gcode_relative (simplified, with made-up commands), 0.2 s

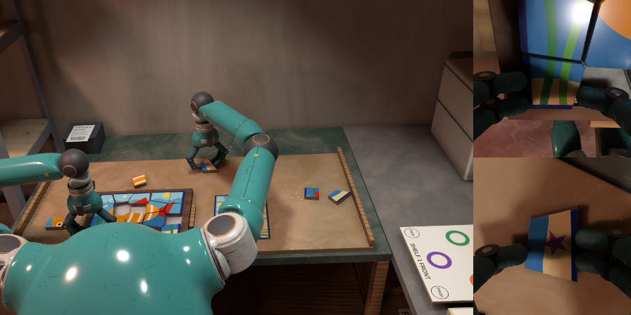R 676 -196 27, 1 1 -100, 35 -94 0, 39, tips 0 -29 130, 12 27 132, -12 27 131. L 367 125 41, 0 0 -100, -11 -99 0, 40, tips 0 29 130, 12 -29 131, -12 -28 131. Base. Camera -623 -215 900, 84 -5 -55, -9 -100 -4

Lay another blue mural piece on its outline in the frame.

T1 G91 G1 X0.0 Y0.0 Z0.0 A0.0 B0.0 C0.0 S24.4
T1 M100 (thumb) 0.0 3.2 -2.4
T1 M100 (index) 0.0 -2.7 -2.2
T1 M100 (middle) 0.0 -2.2 -2.2
T2 G91 G1 X-0.2 Y0.1 Z-0.9 A0.0 B0.0 C0.0 S25.1
T2 M100 (thumb) 0.0 10.4 4.9
T2 M100 (index) 0.0 -8.0 3.7
T2 M100 (middle) 0.0 -6.9 2.6
